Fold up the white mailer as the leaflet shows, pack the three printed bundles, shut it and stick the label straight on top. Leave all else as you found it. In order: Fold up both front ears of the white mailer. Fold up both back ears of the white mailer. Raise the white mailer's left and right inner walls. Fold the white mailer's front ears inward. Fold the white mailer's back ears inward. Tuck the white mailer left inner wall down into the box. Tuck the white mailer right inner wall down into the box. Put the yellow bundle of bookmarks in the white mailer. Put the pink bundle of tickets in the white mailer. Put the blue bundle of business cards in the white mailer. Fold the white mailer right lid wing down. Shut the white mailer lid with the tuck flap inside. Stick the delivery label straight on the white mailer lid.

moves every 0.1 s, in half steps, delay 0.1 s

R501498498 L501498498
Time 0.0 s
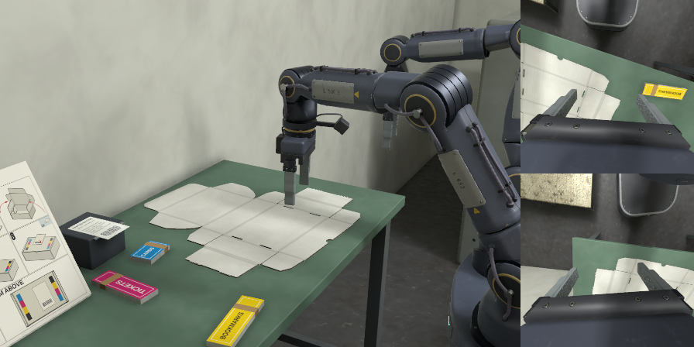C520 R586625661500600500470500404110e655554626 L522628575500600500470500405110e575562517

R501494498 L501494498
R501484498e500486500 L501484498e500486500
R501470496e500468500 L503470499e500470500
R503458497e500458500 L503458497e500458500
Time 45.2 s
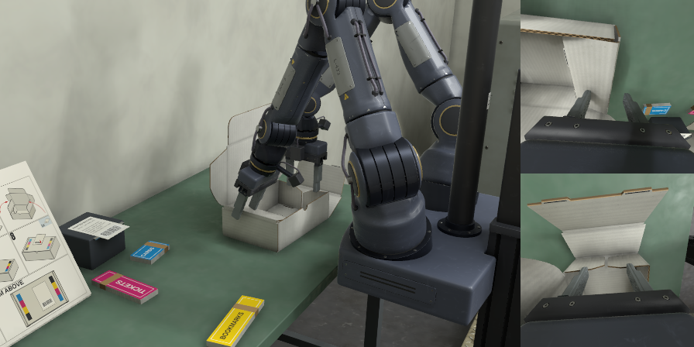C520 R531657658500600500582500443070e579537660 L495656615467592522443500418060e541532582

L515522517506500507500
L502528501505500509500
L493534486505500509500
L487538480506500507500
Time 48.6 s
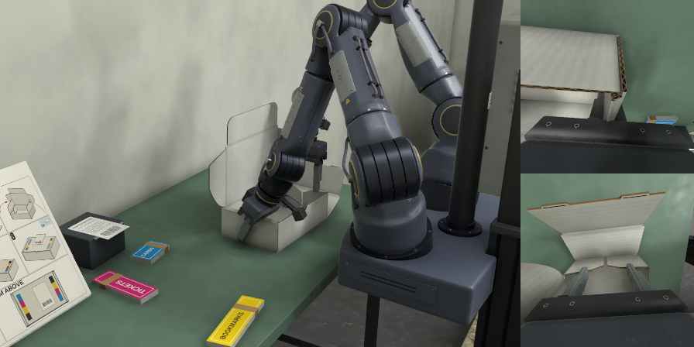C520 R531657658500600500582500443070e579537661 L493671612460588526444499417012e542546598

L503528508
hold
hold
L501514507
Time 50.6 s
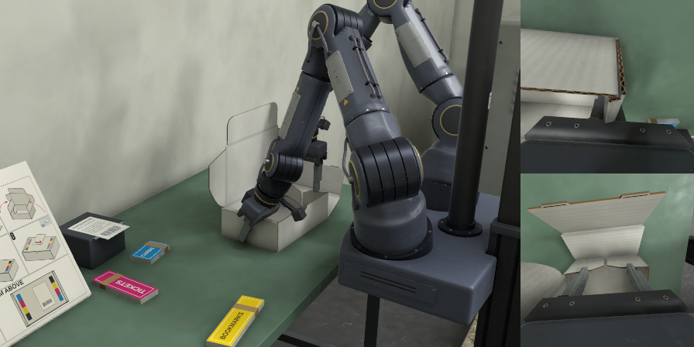C520 R531657658500600500582500443070e579537660 L493672612462589526444500417010e540546597

L501494509
L501490509
L503492508
hold
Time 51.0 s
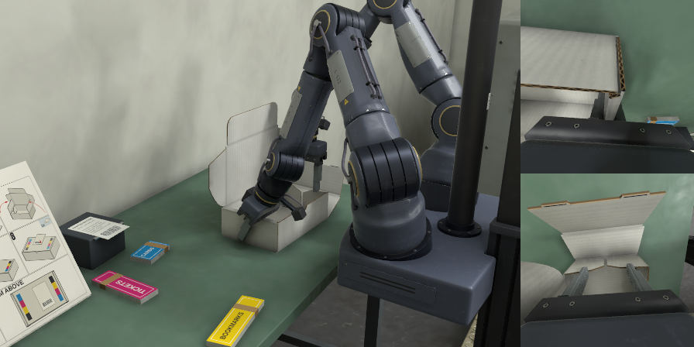C520 R531657658501600500582500443070e579537660 L493671612460588527444500417010e542545597

L504502506
L504510506
L504516506
L504522506
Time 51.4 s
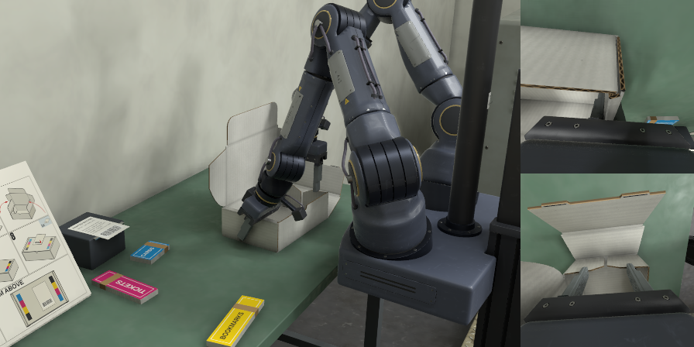C520 R531657658500600500582500443070e579537660 L493671612460587527444500417010e542546598

L502528505
L502532505
hold
hold
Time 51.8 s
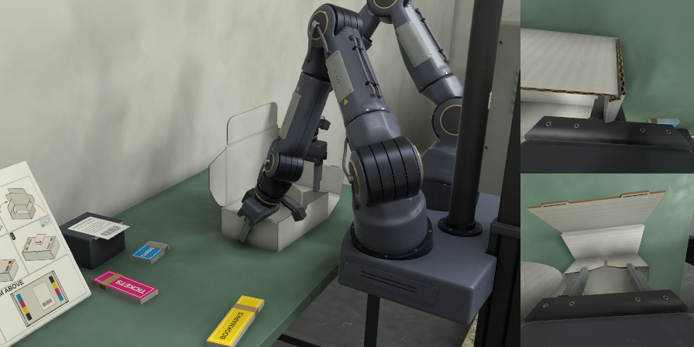C520 R531657658500600500582500443070e579537661 L493672612461589526444500417010e540546597

hold
L499516504
L496504500505500509500
L496494500
L497488501
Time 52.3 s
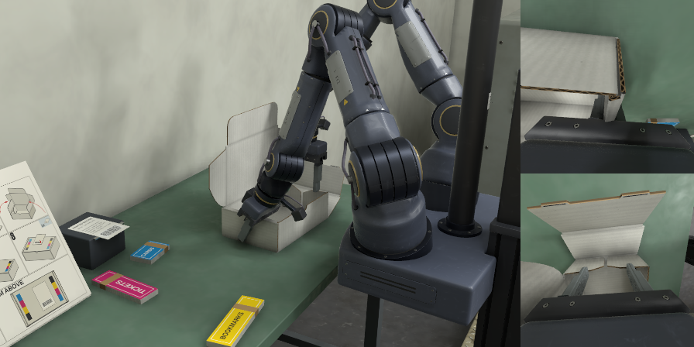C520 R531657658500600500582500443070e579537660 L493671612460588527444500417010e541545597

L498490499
L500492500501500503500
hold
L500500500
